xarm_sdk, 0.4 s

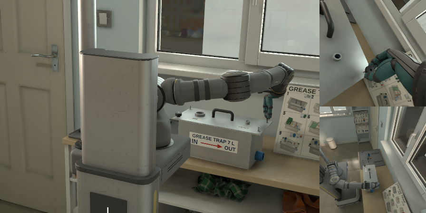R 530 -290 187, 1 0 -100, 92 40 0, 19, tips 12 21 104, 17 53 105, 3 53 105. Base. Camera -1175 -561 692, 88 38 -28, 40 -91 3
arm.set_servo_cartesian([529.5, -290.3, 187.0, 179.7, 0.3, 113.7])
arm.set_gripper_position(205)
arm.move_thumb(12.3, 21.0, 104.1)
arm.move_index(17.5, 52.6, 104.8)
arm.move_middle(3.2, 53.4, 104.7)
base.move(0.0, 0.0, 0.0)

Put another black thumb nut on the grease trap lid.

arm.set_servo_cartesian([531.9, -287.4, 184.9, 179.8, 0.2, 113.7])
arm.set_gripper_position(46)
arm.move_thumb(15.1, 37.9, 99.2)
arm.move_index(16.5, 40.1, 100.3)
arm.move_middle(3.8, 49.4, 103.0)
base.move(0.0, -0.1, 0.0)
